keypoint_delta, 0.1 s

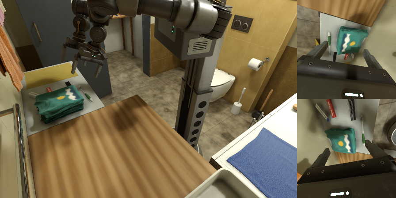R -420 422 880, -30 88 -37, 70 47 54, 110. L -318 421 749, -43 88 -20, -69 -47 -55, 110. Base. Camera 1513, 0 62 79, 100 0 0

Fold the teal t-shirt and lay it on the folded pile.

R492477497507516507513500512 L495476492507516507513500512 B500500500
